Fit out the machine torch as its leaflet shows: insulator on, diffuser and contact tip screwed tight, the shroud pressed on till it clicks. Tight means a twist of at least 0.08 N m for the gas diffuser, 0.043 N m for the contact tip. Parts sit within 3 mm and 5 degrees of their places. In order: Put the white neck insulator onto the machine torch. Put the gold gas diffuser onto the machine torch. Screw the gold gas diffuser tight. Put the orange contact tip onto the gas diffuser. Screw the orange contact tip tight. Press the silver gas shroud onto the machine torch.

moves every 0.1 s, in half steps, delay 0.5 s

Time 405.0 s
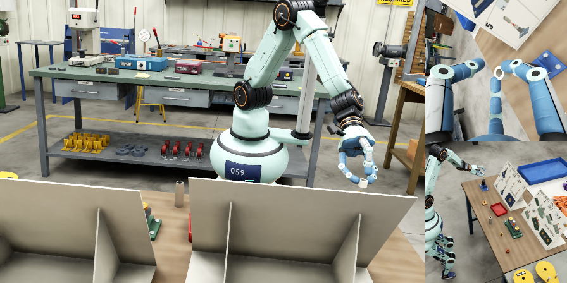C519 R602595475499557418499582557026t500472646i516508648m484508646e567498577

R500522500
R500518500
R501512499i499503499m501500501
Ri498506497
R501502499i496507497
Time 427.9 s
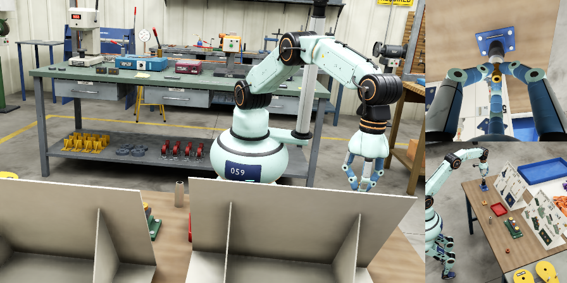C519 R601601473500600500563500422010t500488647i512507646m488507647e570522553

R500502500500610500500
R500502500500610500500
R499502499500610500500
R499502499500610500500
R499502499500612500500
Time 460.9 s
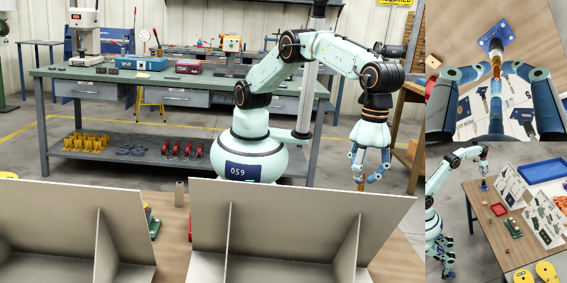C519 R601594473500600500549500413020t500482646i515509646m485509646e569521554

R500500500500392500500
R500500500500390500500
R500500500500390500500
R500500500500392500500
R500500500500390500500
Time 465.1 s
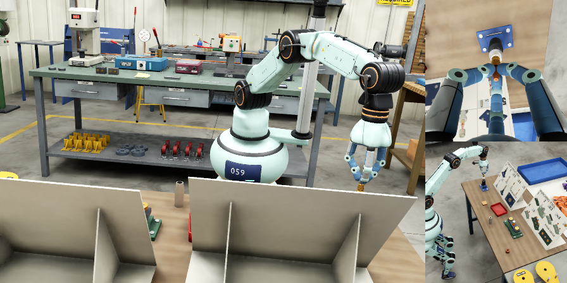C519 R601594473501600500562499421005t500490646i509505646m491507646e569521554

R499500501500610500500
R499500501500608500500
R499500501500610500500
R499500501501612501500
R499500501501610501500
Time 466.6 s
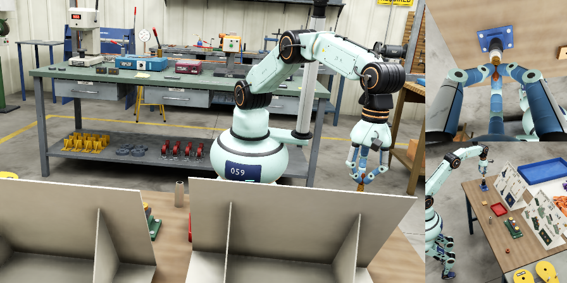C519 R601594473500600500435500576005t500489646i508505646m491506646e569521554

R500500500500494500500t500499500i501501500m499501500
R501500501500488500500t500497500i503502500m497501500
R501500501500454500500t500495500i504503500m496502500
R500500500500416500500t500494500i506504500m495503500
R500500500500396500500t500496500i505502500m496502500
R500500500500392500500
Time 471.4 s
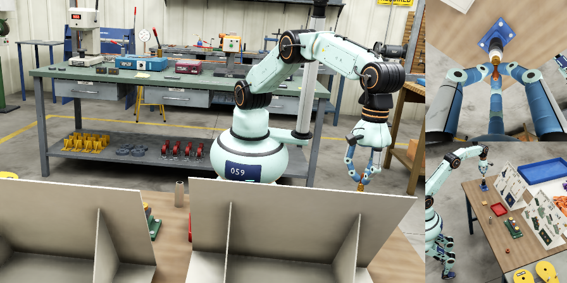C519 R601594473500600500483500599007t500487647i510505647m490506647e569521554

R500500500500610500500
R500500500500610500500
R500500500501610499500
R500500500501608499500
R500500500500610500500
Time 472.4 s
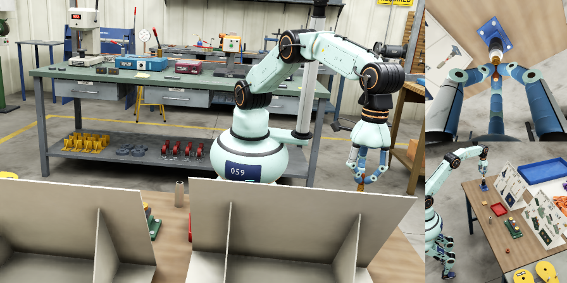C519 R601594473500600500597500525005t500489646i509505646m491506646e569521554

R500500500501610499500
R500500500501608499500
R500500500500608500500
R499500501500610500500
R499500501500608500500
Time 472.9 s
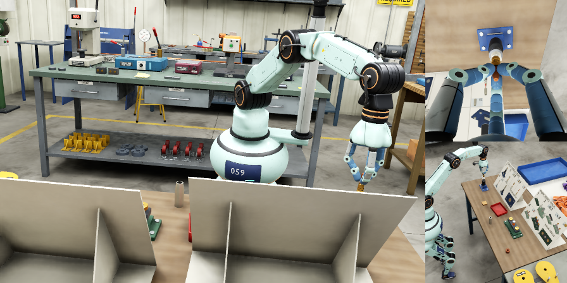C519 R601595473500600499571499429005t500489646i509505646m491506646e569521554

R500500500501610499500
R500500500501610499500
R499500501500612500500
R499500501500610500500
R500500500500608500500
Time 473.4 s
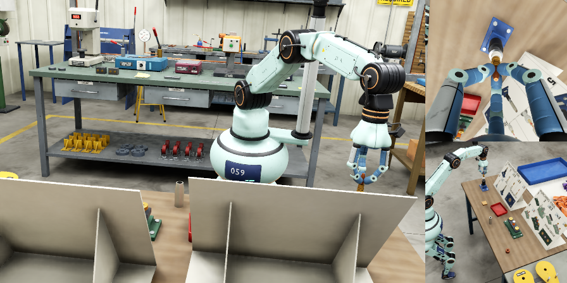C519 R601595473500600499475499403005t500490646i509505646m491506646e569521554

R500500500500610500500i489495494m508492495
R499500501500610500500
R499500501500610500500
R500502500501610499500
R500500500501584499500
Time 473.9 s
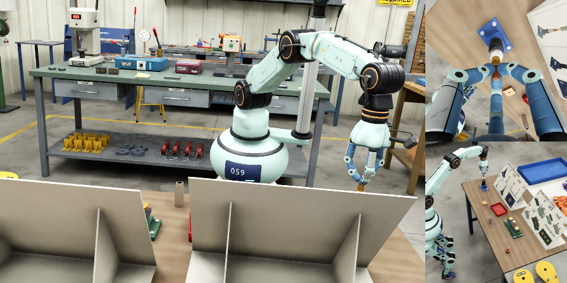C519 R601595473500600500404500474005t500489646i509505646m491506646e569521554

R500500500501540501500
hold
hold
Rt500506497i493496496m507495496
R500500500500498500500t500502499i498499499m502498499
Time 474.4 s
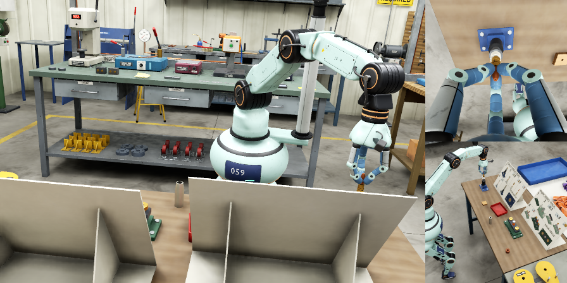C519 R601595473500600500429501570005t500489646i509505646m491505646e569521554

R500500500500496500500t500499500i501501500m499501500
R500502500500488500500t500497500i503502500m497502500
R500502500500456500500t500495500i504502500m496502500
R500500500500420500500t500494500i506503500m494503500
R500500500499400499500m496502500
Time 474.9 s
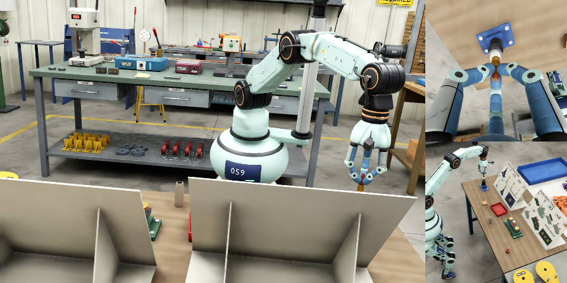C519 R601595473500600500442500582005t500489646i509505646m490505646e570521554

R500500500499396499500t500498500i503502500
R500500500500396500500
R500500500500396500500
R500500500500394500500
R500498500500394500500
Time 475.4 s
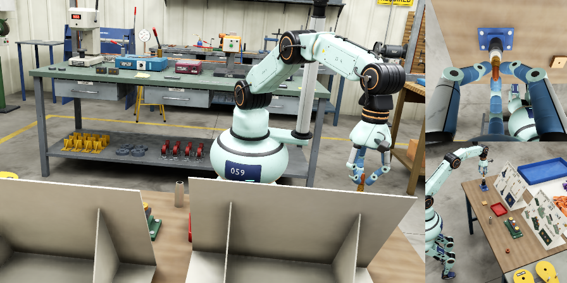C519 R601595473500600500408500540018t500482647i514508646m485508646e569521554

R500500500500394500500
R500500500500394500500
R500500500500396500500
R500500500500394500500
R500500500500392500500
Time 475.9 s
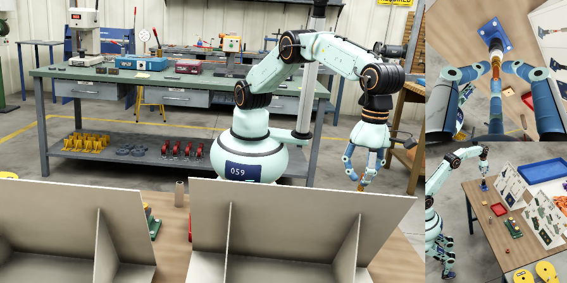C519 R601595473500600500411500453020t500482647i516509646m484509646e569521554

R500500500500394500500
R500500500499394499500
R500500500499394499500
R500500500500394500500
R500500500499394501500
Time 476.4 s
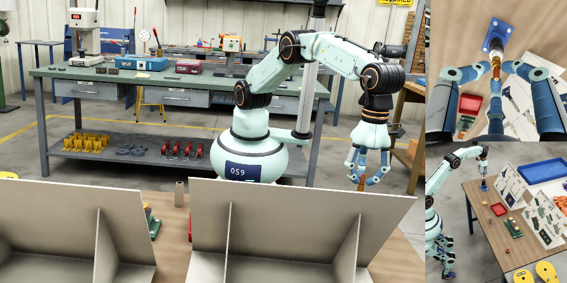C519 R601595473500600500502500400020t500482647i516509646m484509646e570521554

R500500500499394501500
R500500500500394500500
R500500500500396500500
R500500500500394500500
R500500500499394501500
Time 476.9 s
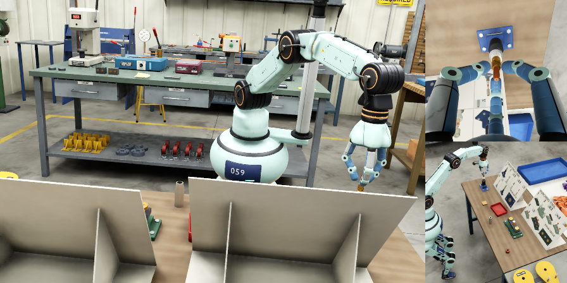C519 R601595473500600500580500440020t500482647i516509646m484509646e569521554

R500500500499396501500
R500500500500394500500
R500500500500394500500
R500500500500396500500
R500500500500402500500
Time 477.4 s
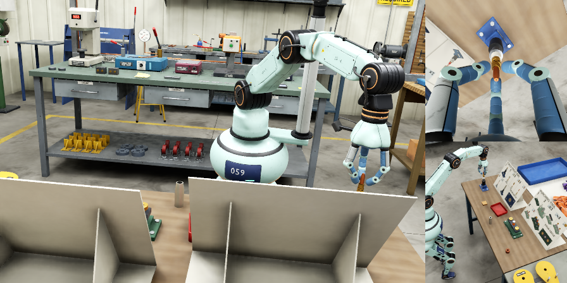C519 R601595473500600500593500536020t500482647i516509646m484509646e569521554

R500500500500438500500
R500500500500478500500
hold
hold
Rt500505500i496498500m504498500
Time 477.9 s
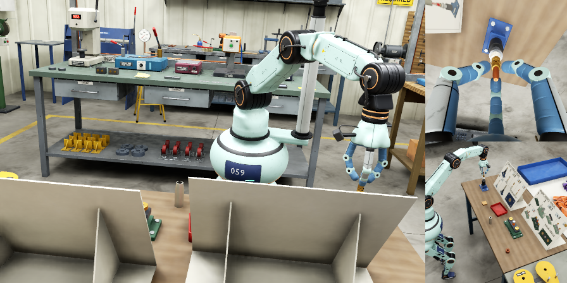C519 R601595473500600500521500598020t500482647i516509646m484509646e569521554

hold
Rt500505500m504498500
Rt500505500i496498500m504498500
Rt500505500i496498500m504498500
Rt500503500i496498500m504498500
Rt500500499i496497500m501500500
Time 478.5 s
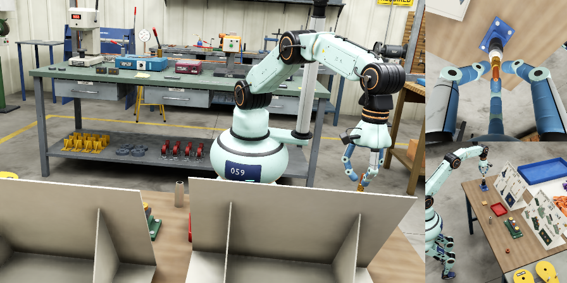C519 R601595473500600500502500600017t500484647i514508646m485508646e570522554

Rt500504498i497498498m503498498
Rt500508497i494496496m507496496
Rt500510496i492495494m510494494
R500500500500508500500t500508497i493496496m508495496
R499500501500544500500
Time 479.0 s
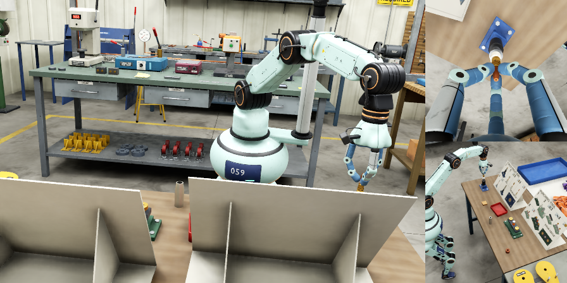C519 R601595473500600500503500600007t500488647i509505647m490506647e570522554

R499500501500582500500
R500500500500598500500t500507496i493496496m508494495
R500500500500602500500t500508495i492495495m509494494
R500500500500602500500t500509495i491495494m510493493
R500500500500602500500i490494494
R500500500500602500500m510492494
R500500500500604500500
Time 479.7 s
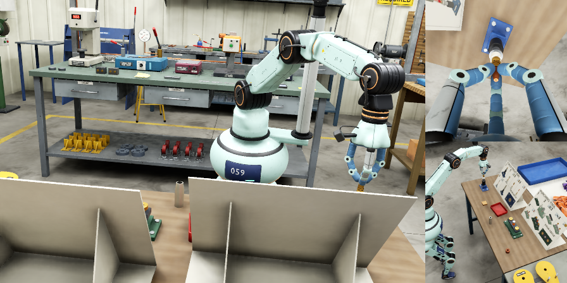C519 R601595473500600500534500594005t500490647i509505646m490506647e569521554

R500500500501600499500i490495494m509492494
R500500500501602499500
R500500500500604500500
R500500500500602500500
R500500500501602499500
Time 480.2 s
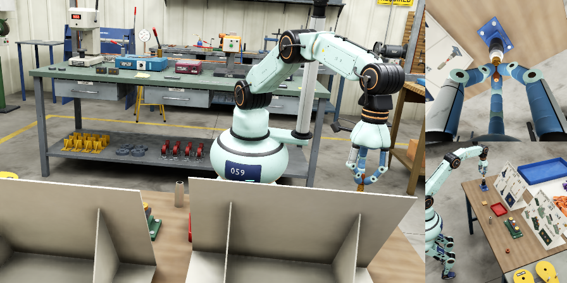C519 R601595473500600499597500524005t500490646i509505646m491506646e569521554

R500500500501602499500
R500500500500604500500
R500500500500602500500
R499500499500602500500
R499500499500602500500
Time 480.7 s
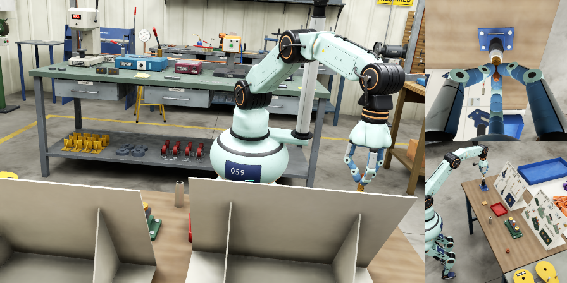C519 R601595473500600499575500434005t500490646i509505646m491506646e569521554

R499500501500602500500
R499500501501596499500
R499500499501562499500i489495494m508491494
R499500499500520500500
R499500501
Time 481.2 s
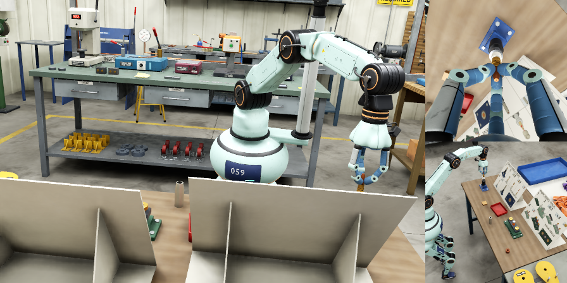C519 R601595473500600500488500401005t500490647i509505646m491506646e569521554

hold
hold
R499500501500514500500t500511495i486495493m511490493
R499500501500526500500t500517491i479491487m518486487
R500500500500532500500t500519489i477489484m520485484
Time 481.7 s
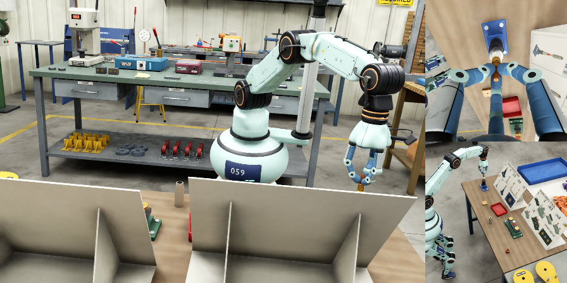C519 R601595473500600500430500429005t500490647i509505646m491506646e569521554

R499500499500532500500t500519488
R497500500500532500500i477489484m520485484
R499500501500532500500
R500500500500532500500
R499500499500532500500
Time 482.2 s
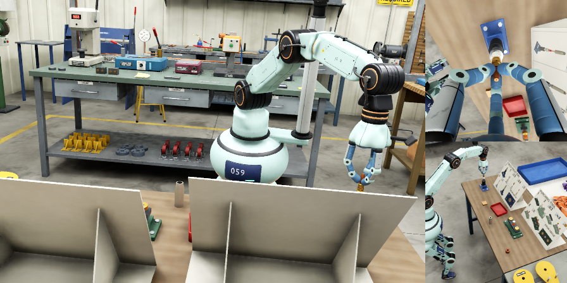C519 R601595473500600500423500436004t500490647i509505646m491505646e569521554

R497498500500532500500t500516491i478492486m516485487
R497498500500532500500t500517490m517485486
R499500499500532500500t500519489i475492483m519483485
R499500499500530500500
R499498499500524500500m518483485
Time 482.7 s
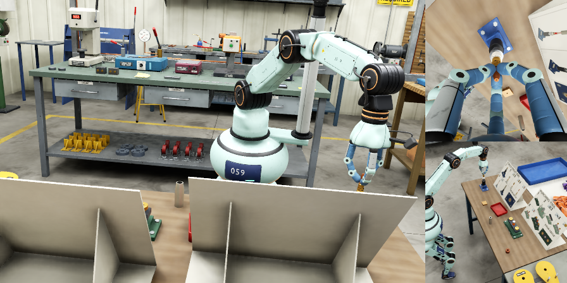C519 R601595473500600500407500462004t500491646i509504646m492506646e569521554

R497500500500516500500
R500500500500496500500
hold
Ri474493483m518482484
hold
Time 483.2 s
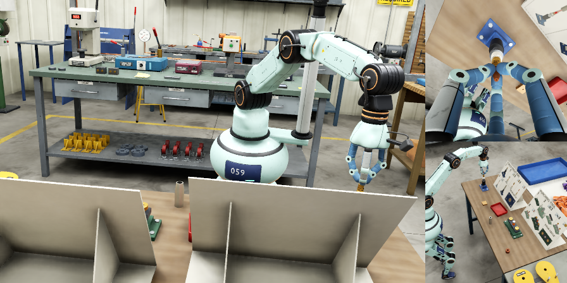C519 R601595473500600500400500491004t500491646i510504646m492506646e569521554

hold
Rt501515492i481493488m514486489
Rt500505498i493498497m505495497
Rt500499500i501500500m499500500
Rt500497500i502502500m497501500
Rt500495500i504503500m496502500
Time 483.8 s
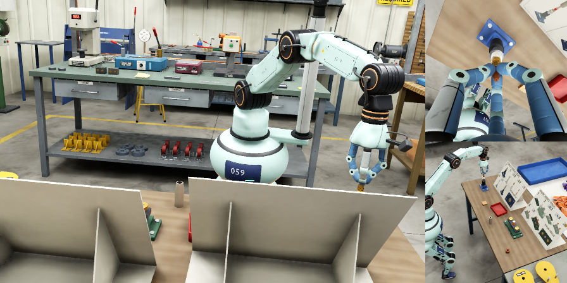C519 R601595473501600500400500493005t500490647i510504646m492506646e569521554

Rt500488499i509507500m489505500
hold
Rt500494500i505504501m493503501
hold
Ri500501500
Rm500499500
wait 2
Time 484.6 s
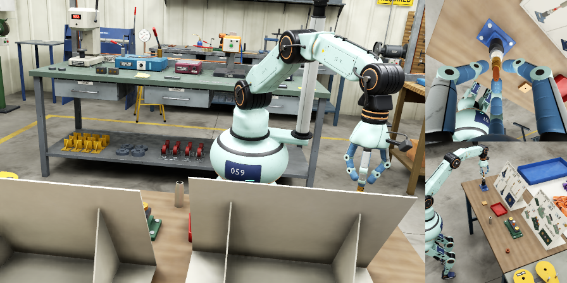C519 R601595473500600500400500493027t500478646i519510646m482511646e569521554

Rt500505500i496498500m505497500
hold
Rt500505500m505497500
Rt500505500i496498500m505497500
Rt500505500i496498500m505497500
Rt500505500i496498500m505497500
Rt500505500i496497500m506497500
Rt500505500i496497500m506497500
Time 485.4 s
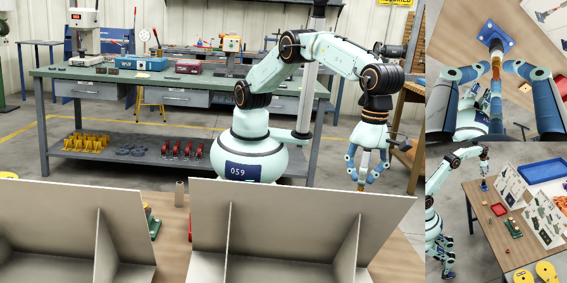C519 R601595473500600500400500493021t500482647i516510646m484509647e569521554

Rt500501500i496497500m501499499
Rt500502499i499499499m504498498
Rt500510494i489494493m513492491
Rt500518490i481489487m522487485
Ri482490488
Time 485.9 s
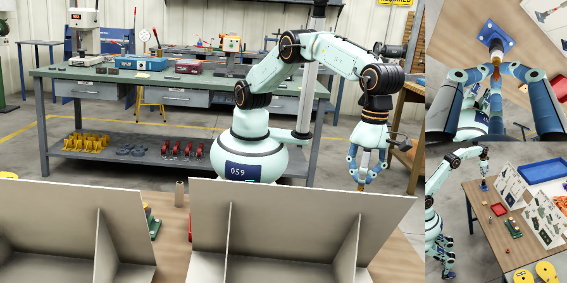C519 R601595473500600500400500493008t500489647i511507647m490506648e569521554

Rt500516491
R499498499500508500500
R499496499500522500500
R499496499500530500500t500516491i481489487m521488485
R499496499500532500500t500518489i479488485m524486483
R499496499500532500500t500520487i476488482m526484480
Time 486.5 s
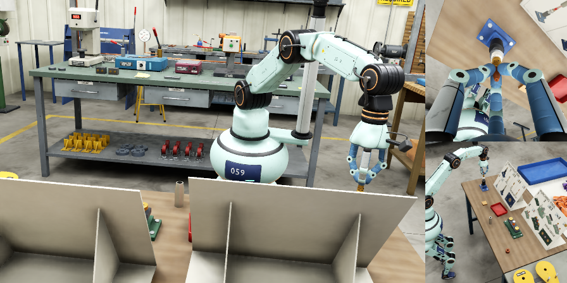C519 R601595473500600500400500493004t500490646i510505646m492505647e569521554

R499496499500532500500t500521487i475488481m526483479
R500496497500532500500i474488481
R498496496500532500500i474489481
R497496497499534499500
R497496497497534500500i473491481m524481479
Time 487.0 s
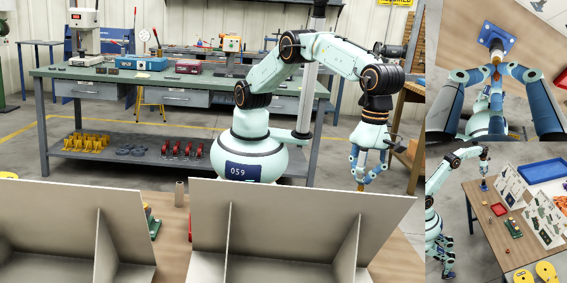C519 R601595473500600500401500516004t500490646i510504646m492505647e569521554

R497496497499528501500
R497496497500518500500i472492481m522479479
R497496497500512500500
R497496497500512500500
R497496497500512500500i471493481m521478479
